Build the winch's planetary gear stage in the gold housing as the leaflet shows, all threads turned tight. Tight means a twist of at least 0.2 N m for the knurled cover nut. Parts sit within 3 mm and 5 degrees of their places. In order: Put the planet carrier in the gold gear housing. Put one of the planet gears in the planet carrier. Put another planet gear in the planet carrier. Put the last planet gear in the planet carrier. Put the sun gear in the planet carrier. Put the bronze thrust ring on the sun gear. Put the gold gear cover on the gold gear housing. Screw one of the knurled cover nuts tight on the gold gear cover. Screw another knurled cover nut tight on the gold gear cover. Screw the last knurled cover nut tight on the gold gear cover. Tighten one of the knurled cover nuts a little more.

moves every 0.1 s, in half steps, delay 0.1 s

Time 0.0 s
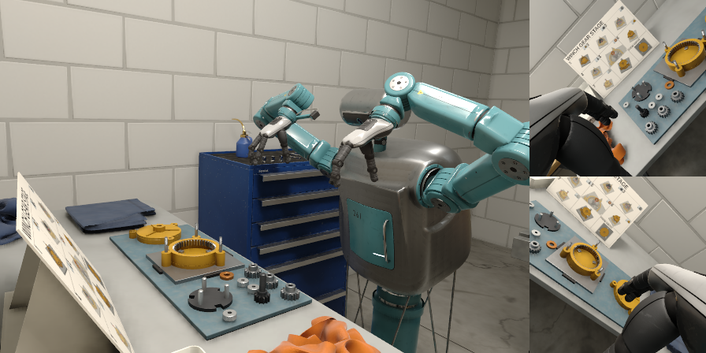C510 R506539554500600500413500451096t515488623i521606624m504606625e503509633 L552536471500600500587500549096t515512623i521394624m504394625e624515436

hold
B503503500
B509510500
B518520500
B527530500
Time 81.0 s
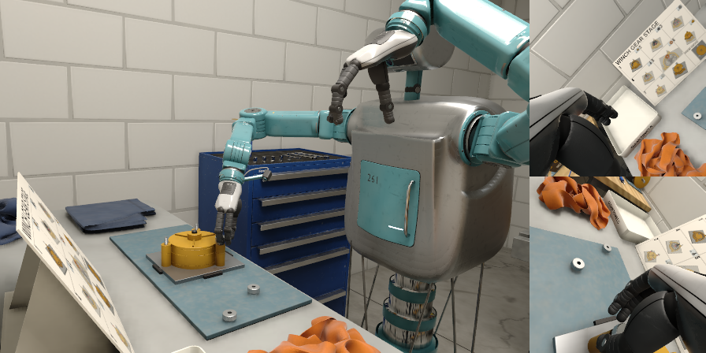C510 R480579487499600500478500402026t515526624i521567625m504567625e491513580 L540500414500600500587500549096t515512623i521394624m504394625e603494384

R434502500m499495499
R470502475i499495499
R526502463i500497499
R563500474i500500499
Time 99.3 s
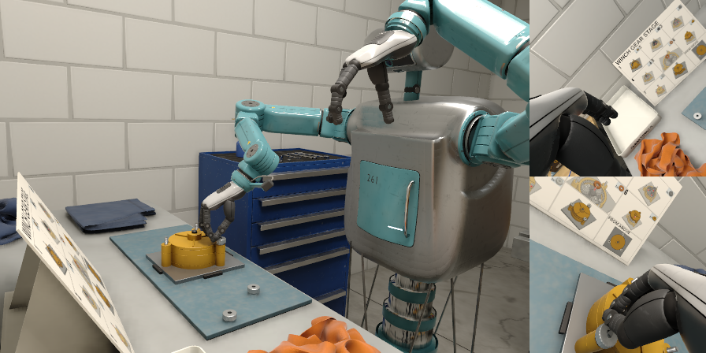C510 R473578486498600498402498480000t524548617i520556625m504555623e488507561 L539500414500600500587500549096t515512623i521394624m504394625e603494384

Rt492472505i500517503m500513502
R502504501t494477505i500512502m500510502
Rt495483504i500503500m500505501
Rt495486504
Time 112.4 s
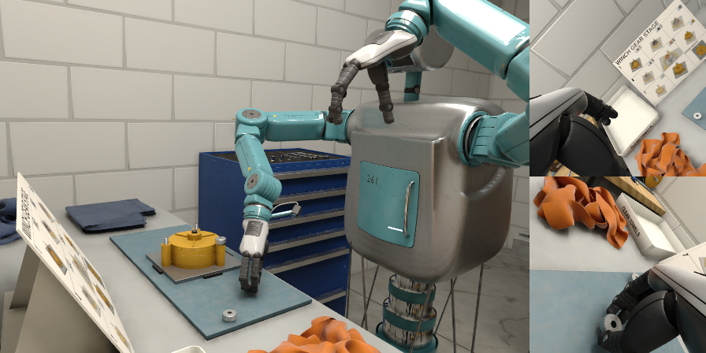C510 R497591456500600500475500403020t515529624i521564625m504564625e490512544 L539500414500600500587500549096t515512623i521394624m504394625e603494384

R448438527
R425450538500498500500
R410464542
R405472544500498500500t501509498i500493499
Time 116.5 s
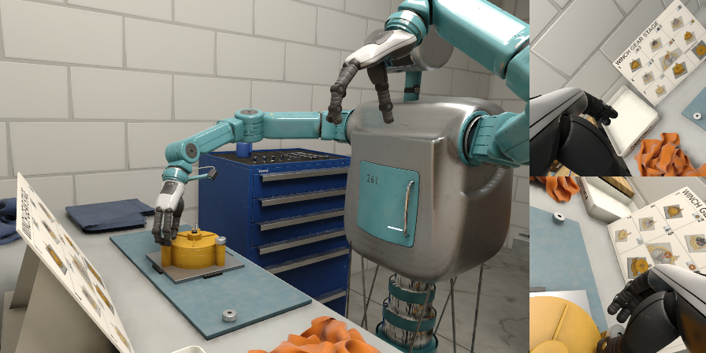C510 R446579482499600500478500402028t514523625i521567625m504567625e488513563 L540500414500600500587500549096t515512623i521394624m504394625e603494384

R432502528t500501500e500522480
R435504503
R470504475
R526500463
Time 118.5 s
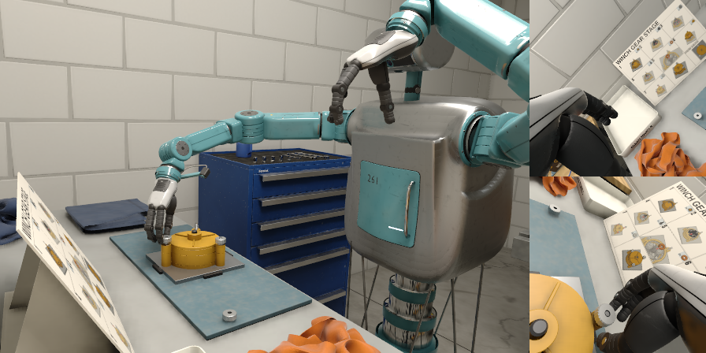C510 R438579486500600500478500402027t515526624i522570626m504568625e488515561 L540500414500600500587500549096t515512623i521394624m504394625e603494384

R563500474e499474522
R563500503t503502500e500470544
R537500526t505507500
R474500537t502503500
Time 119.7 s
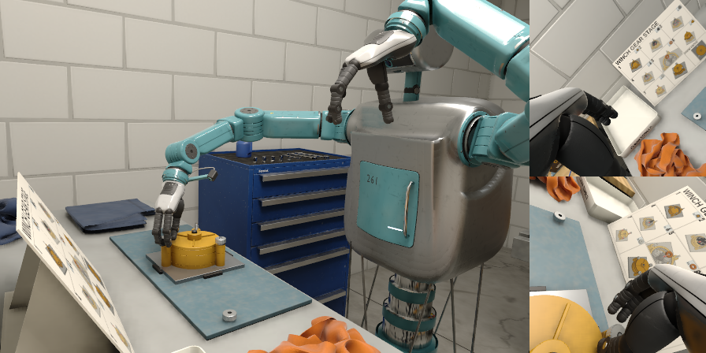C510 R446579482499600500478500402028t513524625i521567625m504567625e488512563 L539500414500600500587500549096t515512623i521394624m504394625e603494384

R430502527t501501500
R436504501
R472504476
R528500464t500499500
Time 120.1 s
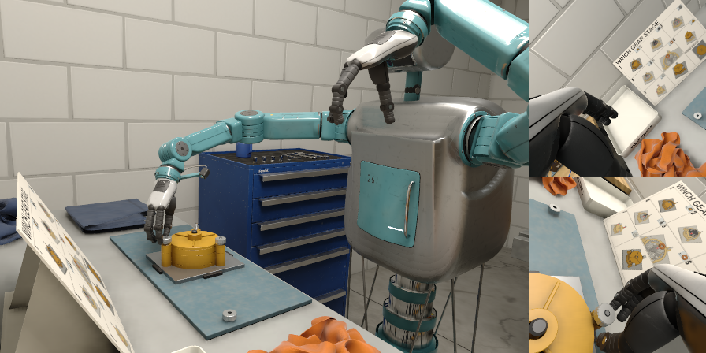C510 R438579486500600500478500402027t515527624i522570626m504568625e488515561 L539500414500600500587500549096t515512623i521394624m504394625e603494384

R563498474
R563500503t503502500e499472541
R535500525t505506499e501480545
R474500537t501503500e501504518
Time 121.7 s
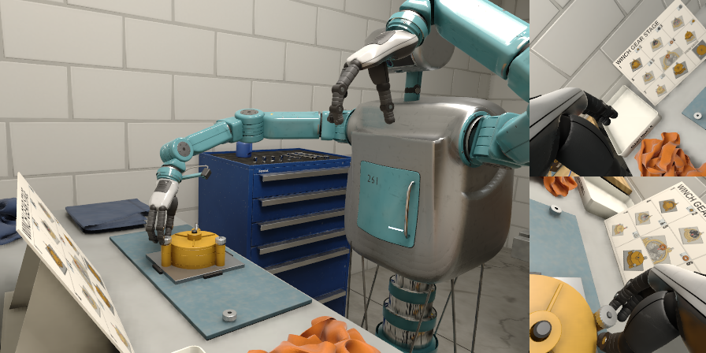C510 R440580485500600500478500402027t515527624i522570626m504567625e488514562 L539500414500600500587500549096t515512623i521394624m504394625e603494384

R510500492500500500500i499496499
Ri500499500
hold
Ri500501500
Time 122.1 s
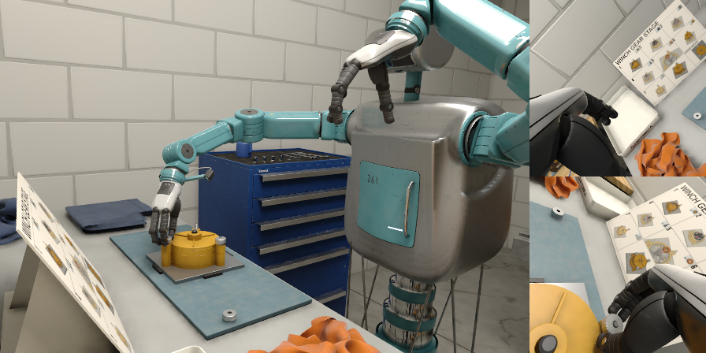C510 R443580484500600500478500402026t515526624i521566625m504567625e488514562 L539500414500600500587500549096t515512623i521394624m504394625e603494384

R488498497
R466498493
R483500485
R534500478t499502500
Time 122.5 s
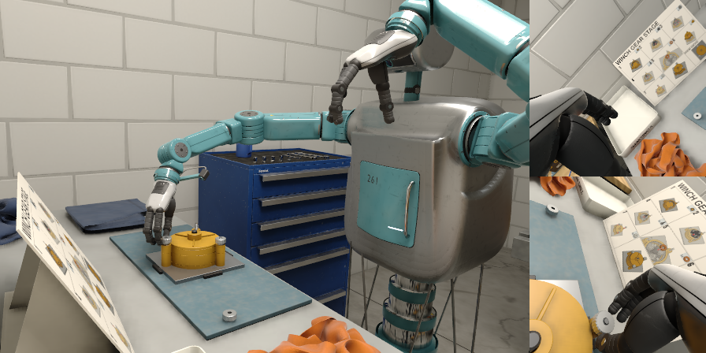C510 R438579483500600500478500402027t516525624i521567625m504567625e488515559 L539500414500600500587500549096t515512623i521394624m504394625e603494384

R563500492e499470535
R554500516t505507499
R504500535
R446500535t501501500
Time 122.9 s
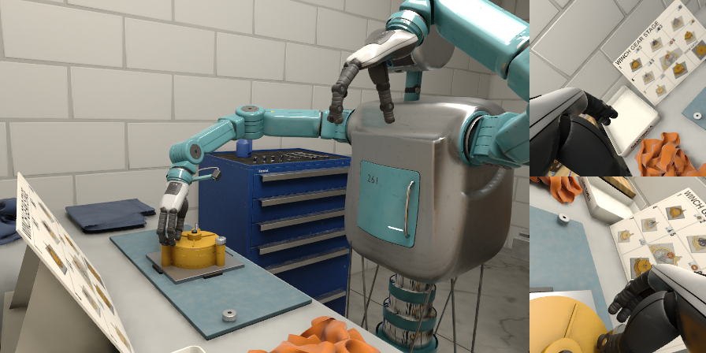C510 R448579484499600500478500402026t515526624i521567625m504567625e488511564 L540500414500600500587500549096t515512623i521394624m504394625e603494384

R429502515
R451504486
R500502467i500495500m500499500
R549498465i500499500
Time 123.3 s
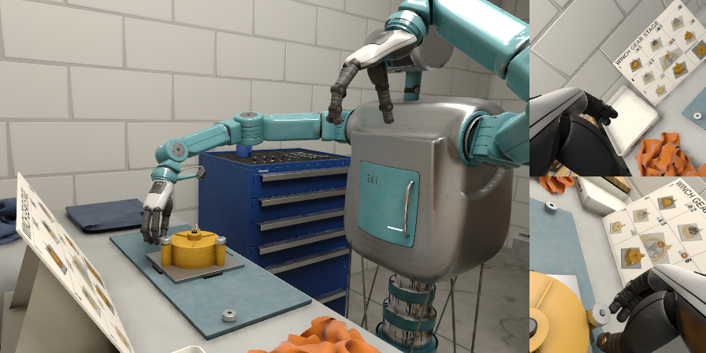C510 R438580484500600500478500402026t515526624i521568625m504567625e488516559 L539500414500600500587500549096t515512623i521394624m504394625e603494384

R565498488e499468535
R555500514e500470547
R506500536t503505499
R446500536t501501500
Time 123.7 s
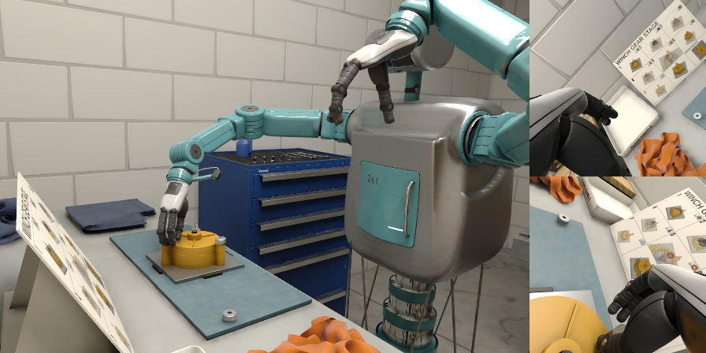C510 R448579484499600500478500402027t515526625i521567625m504567625e488511564 L540500414500600500587500549096t515512623i521394624m504394625e603494384

R427500515
R451504486m500494498
R500502467i499495500m500499500
R549500465
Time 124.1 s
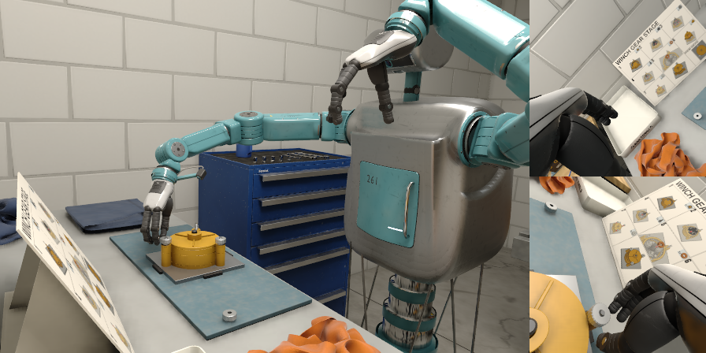C510 R437580484500600500478500402026t515526625i521568625m504567625e488515559 L539500414500600500587500549096t515512623i521394624m504394625e603494384

R565498488e498468532
R554500516t505505499e500470547
R504500535t503505499
R446500535t500502500
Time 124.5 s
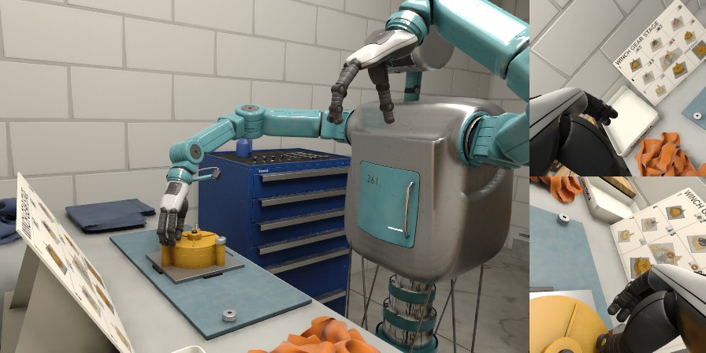C510 R448579484499600500478500402026t515526624i521567626m504568626e488511564 L540500414500600500587500549096t515512623i521394624m504394625e603494384

R429502515i500501499
R449504485t499500500m500494498
R500502467i500495499m500498499
R552500464
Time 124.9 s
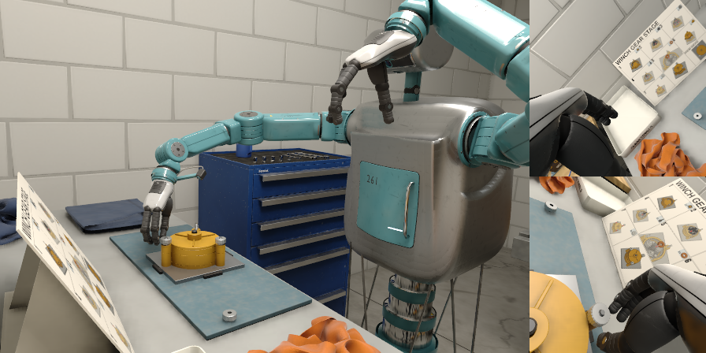C510 R437580484500600500478500402026t515527624i521568625m504567625e488515559 L539500414500600500587500549096t515512623i521394624m504394625e603494384

R564500490i500499500e500468533
R554498516t506505500
R505498533t504505499i500501500
R446502535t501501500m500501500
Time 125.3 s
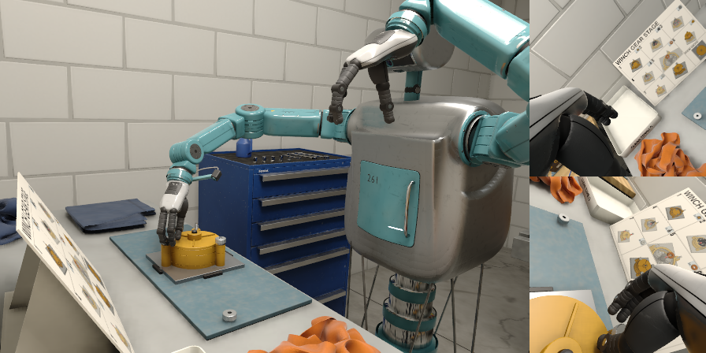C510 R448579484499600500478500402026t515526624i521567625m504567625e488511564 L540500414500600500587500549096t515512623i521394624m504394625e603494384

R439502518
R483504494i500499500m499494499
R515502483i499494499m500498500
R517500486i499495499
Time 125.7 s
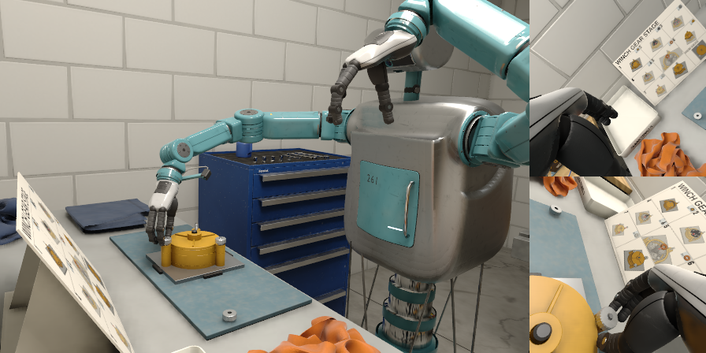C510 R441580485500600500478500402027t515526624i521570626m504567625e488514562 L539500414500600500587500549096t515512623i521394624m504394625e603494384

hold
Ri501500500
Ri501501500
hold
R498500499
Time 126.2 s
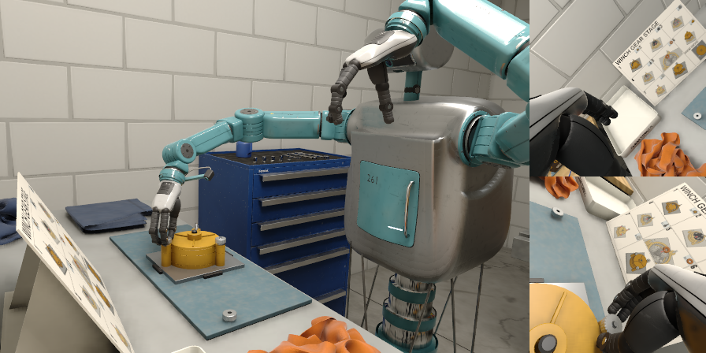C510 R443580484500600500478500402026t515526625i521567625m504567625e488513562 L539500414500600500587500549096t515512623i521394624m504394625e603494384

hold
hold
R500500500
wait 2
Rt500506500i500496500m500495500
hold
Rt500501500i500496500m500495500
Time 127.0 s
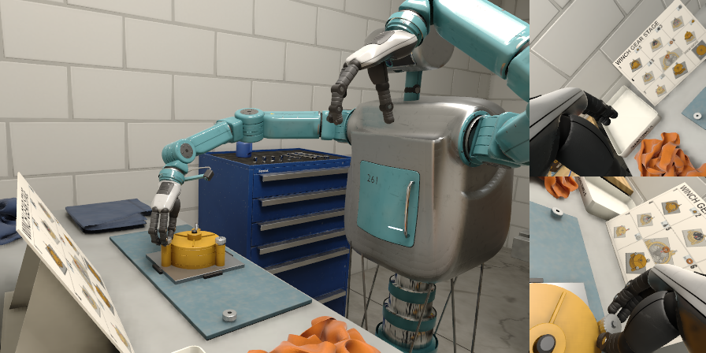C510 R442580484500600500478500402022t515528625i522565625m504565625e488514562 L539500414500600500587500549096t515512623i521394624m504394625e603494384

Rt500503499i499500500m500499500
Rt501517495i499492498m500495498
Rt503531488i499483494m500491496
Rt504539482i499477490m500487494
hold
R498500499500508500500i499477490m501487494
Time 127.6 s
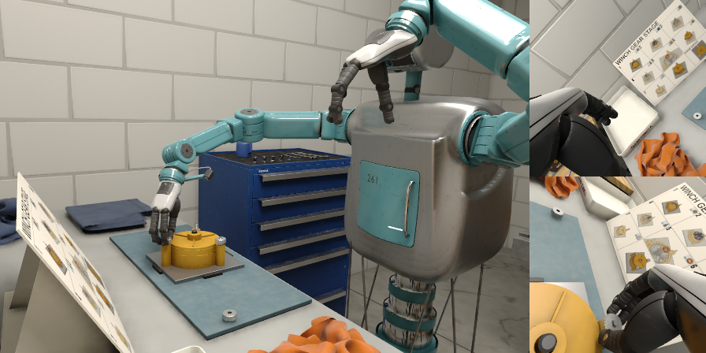C510 R442580484500600500478500402017t515530624i521563625m504563625e488514562 L540500414500600500587500549096t515512623i521394624m504394625e603494384

R498500499500522500500
R498500499500532500500e499466502
R498498499500534500500
R498498499500534500500
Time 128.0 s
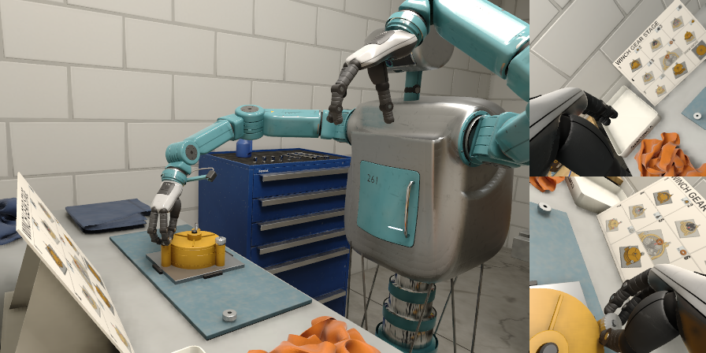C510 R442580484500600500463500407016t514531624i526561624m504563625e488508562 L540500414500600500587500549096t515512623i521394624m504394625e603494384

R497500501500536500500e502472496
R496500500500536500500t509537483i494481492m501486494e502482496
R496500500500536500500e502488496
R496500500500536500500e501492494
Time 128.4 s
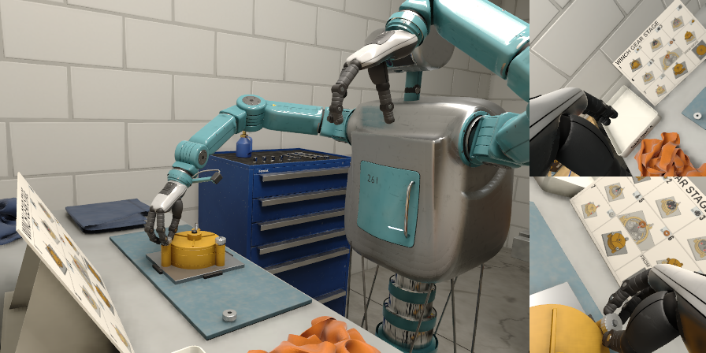C510 R442580484500600500443500418015t510531624i526560624m504563625e489504562 L540500414500600500587500549096t515512623i521394624m504394625e603494384

R495500502502536501500t511537483i496479491e500500496
R495500502502536501500
R494500504500536500500t512537482
R494500504500532500500
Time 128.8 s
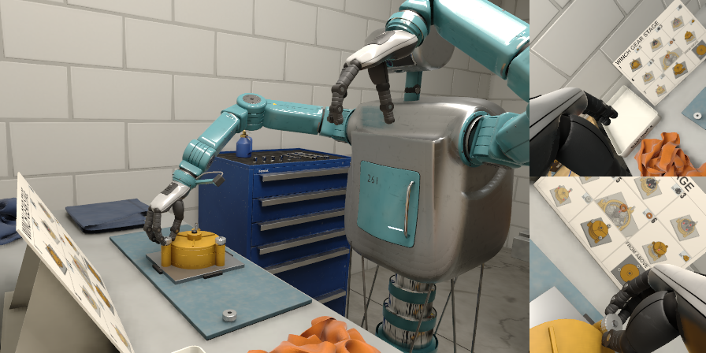C510 R443580484501600500425500434016t511531624i524561625m504564625e489503561 L540500414500600500587500549096t515512623i521394624m504394625e603494384

R494500504501524503500
R494498504501516503500t513537482i496479490
R494498504502514501500
R500500500500498500500t514537482m500485493
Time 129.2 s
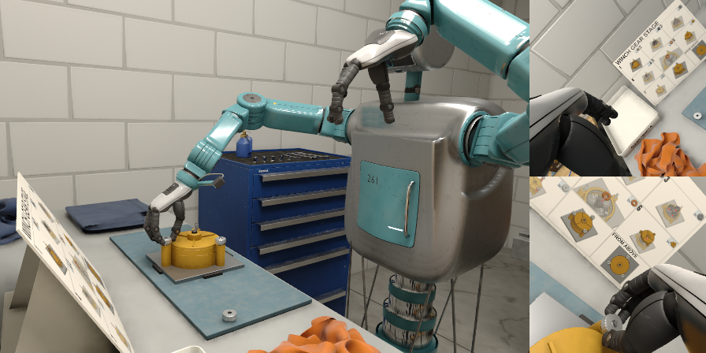C510 R442580484500600500415500448016t511531624i524561625m504564625e489503559 L540500414500600500587500549096t515512623i521394624m504394625e603494384

hold
Rt515537482
hold
hold
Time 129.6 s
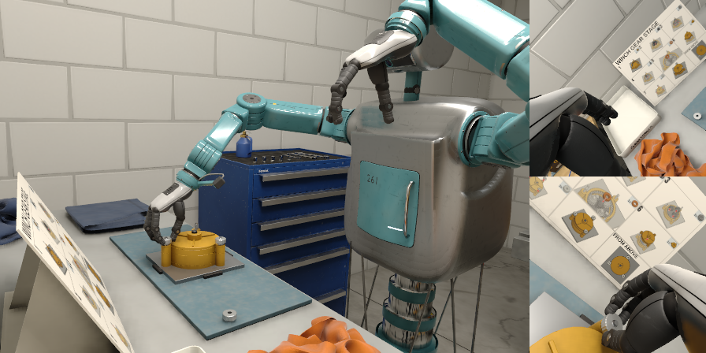C510 R443580484500600499416500446016t511531624i524561624m503563625e489503559 L539500414500600500587500549096t515512623i521394624m504394625e603494384

Rt511525491i496484494m501490496
R497498501t503506499i499496499m500498499
R497496501t500499500i500501500m500501500
R499494502t500499500i501501500m500501500
R499486502t501499500i500502500m500502500
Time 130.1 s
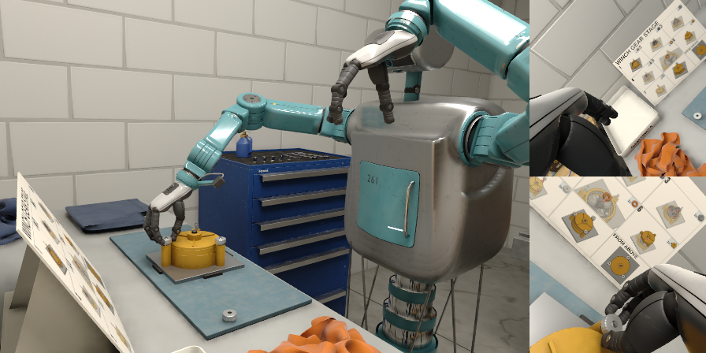C510 R443580483500600500416500446019t511529624i524562625m503565625e489503559 L540500414500600500587500549096t515512623i521394624m504394625e603494384

R501480498500500500500t501499500i500502500m500502500
R510474487500498500500t502493500i499507500m500506500
R524474472500492500500t502494500i498506500m501504500
R542490447500484500500t503496500e503490470
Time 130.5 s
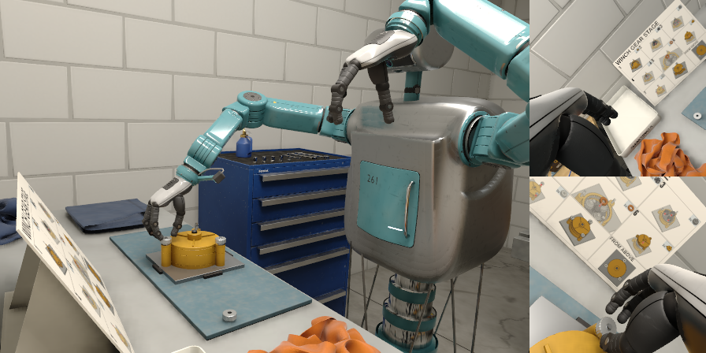C510 R443576483500600499416499446025t512526624i524566625m503568625e489501560 L539500414500600500587500549096t515512623i521394624m504394625e603494384

R558512428500474500500t502500500i498501500e503498451
R565524418500468500500
R567528417501464498500
R568528415501462498500t501500500i499500500
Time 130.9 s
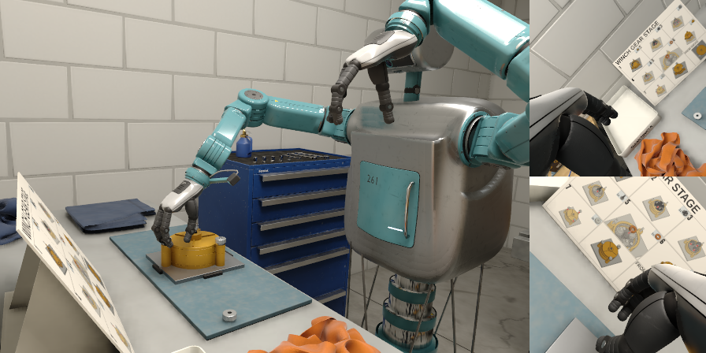C510 R454576469500600500426499433032t514523624i522570625m504570625e489501551 L539500414500600500587500549096t515512623i521394624m504394625e603494384

R568526415500462500500e512522435
R567526417500462500500e516524437
R567526417498462499500e519530436
R567528417498462499500e523536436
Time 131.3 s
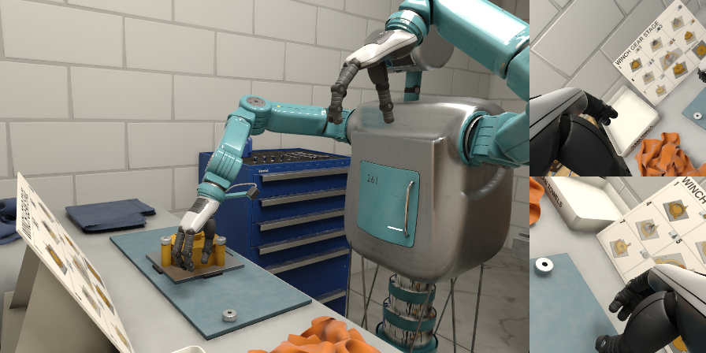C510 R468582451500600501447501415032t515523624i521570625m504570625e492506538 L540500414500600500587500549096t515512623i521394624m504394625e603494384

R564526419500466500500e529536437
R557522429500472500500
R547518442499478502500
R534514456497484501500
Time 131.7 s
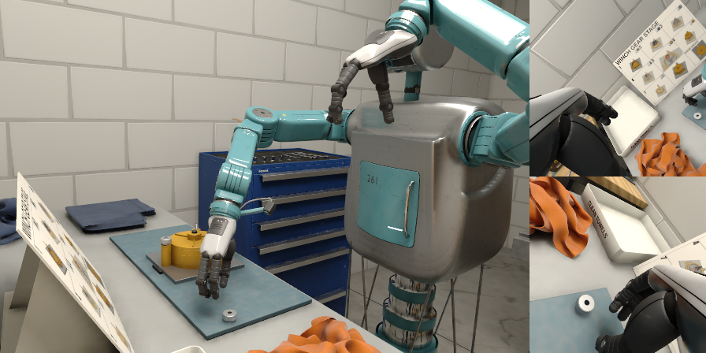C510 R481588434501600501470501405032t515523624i521570625m504570625e497514524 L540500414500600500587500549096t515512623i521394624m504394625e603494384

R523510469498490499500
R511506485
R504500495
hold
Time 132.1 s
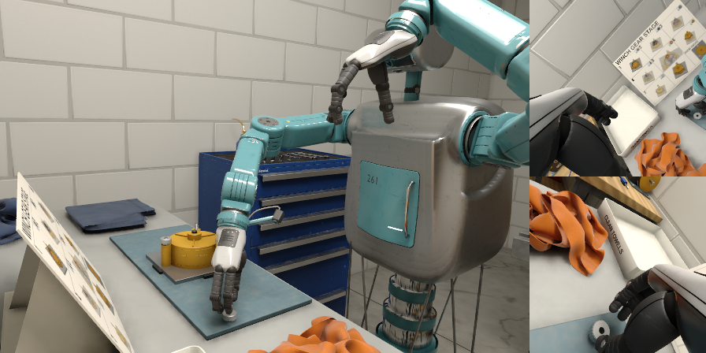C510 R486590427501600500478500403032t515523624i521570625m504570625e501518518 L539500414500600500587500549096t515512623i521394624m504394625e603494384

hold
hold
R499516502501498503500t500501500
R501530503
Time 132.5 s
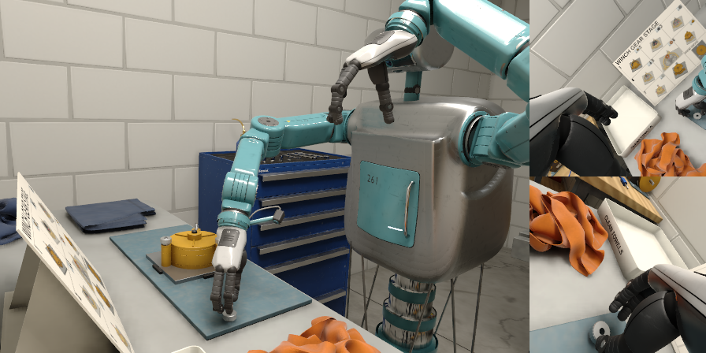C510 R487590427500600500478500403032t515523624i521570625m504570625e501518518 L539500414500600500587500549096t515512623i521394624m504394625e603494384

R501532503
R500522500
R500512500
hold
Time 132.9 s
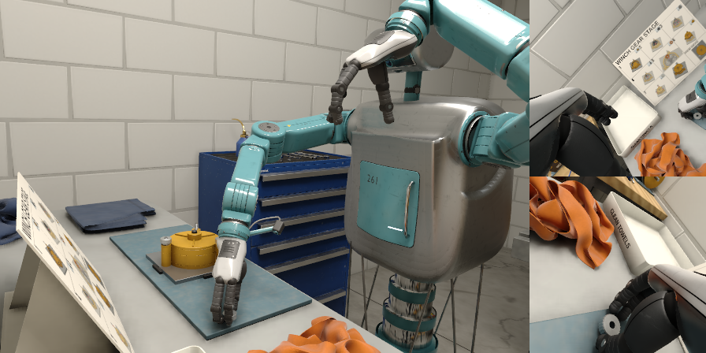C510 R487596427500600500478500402031t515524624i521570625m504570625e502522518 L539500414500600500587500549096t515512623i521394624m504394625e603494384

R500500500
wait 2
Rt500504500i500496500m501495500
hold
Rt500504500i500496500m500494500
Rt500504500i500496500m500494500
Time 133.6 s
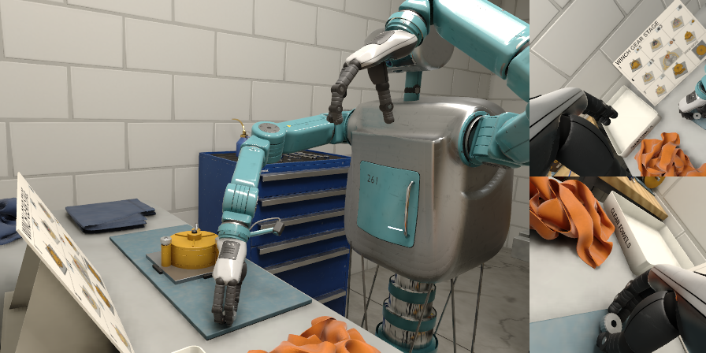C510 R487596427500600500478500402024t515527624i521567625m504566626e502522517 L539500414500600500587500549096t515512623i521394624m504394625e603494384

Rt500499500i500496500m500494500
Rt500502499i500499500m500499499
Rt500507498i500499499
Rt501512497i500497498m500499498
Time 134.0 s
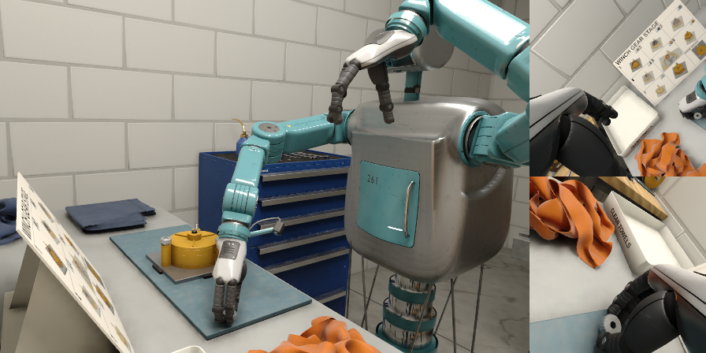C510 R487596427500600500478500402022t515527624i521565625m504563626e502522517 L539500414500600500587500549096t515512623i521394624m504394625e603494384

R500488500i500495499m500497499
R500464500t500509498i500494499m500496499
R497438507e484452515
R493420521m500495498e476438528
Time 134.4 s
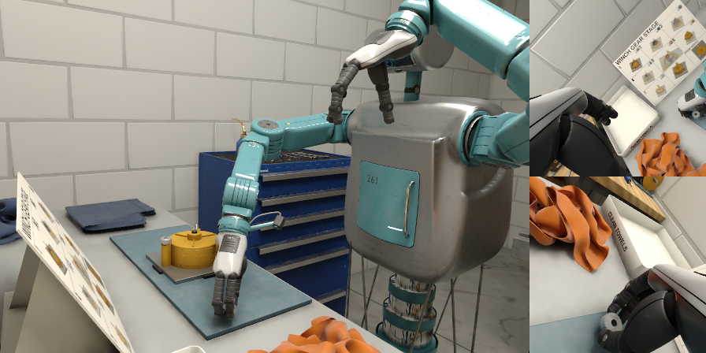C510 R487591427499600500479500402020t516529624i521565625m504564625e501520518 L539500414500600500587500549096t515512623i521394624m504394625e603494384

R483422545t500508498m500496498e467438551
R473442573t500506499i499496499m500497499e461450579
R464464596t500507499e461462594
R463480604t500508498i499495499m501497499e465474603
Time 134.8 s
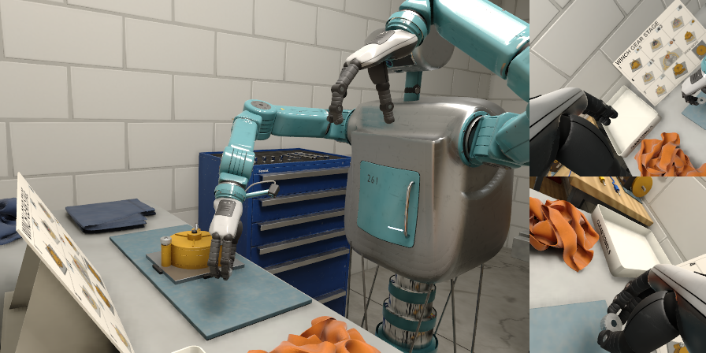C510 R482577439499600500478500402020t516529624i521565625m504563625e495508529 L540500414500600500587500549096t515512623i521394624m504394625e603494384

R462486606t500510498m501496499e473482602
R460486605i500494498e481488599
R460484605e489490601
R460486605e496494599
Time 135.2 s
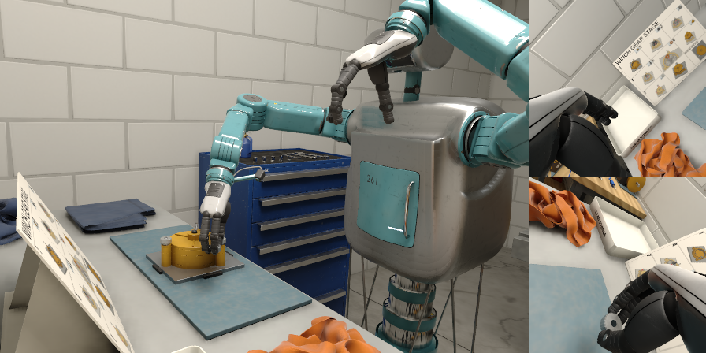C510 R474573461499600500478500402020t516529624i521565625m504564626e489503550 L539500414500600500587500549096t515512623i521394624m504394625e603494384

R461488603t500508498i500496499m500497499e502496596
R461486603i500495499
R463486604i500496499
R460484605t499507498
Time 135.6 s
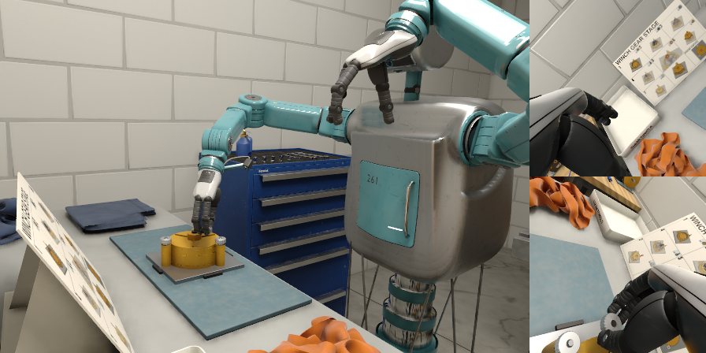C510 R467571484499600500478500402020t516529624i521565625m504564626e490502571 L539500414500600500587500549096t515512623i521394624m504394625e603494384

R461486603
R462488601t500506498i499497499e525506574
R467498590
R473512573
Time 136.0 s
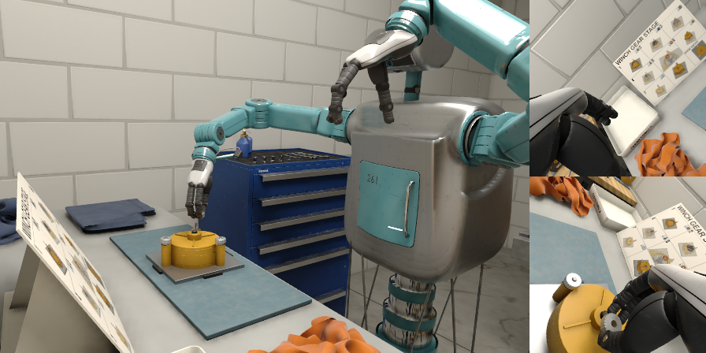C510 R459568505499600500478500402020t515529624i521565625m504564626e495505589 L539500414500600500587500549096t515512623i521394624m504394625e603494384

R482526549
R490530522
R497524505
R500512500
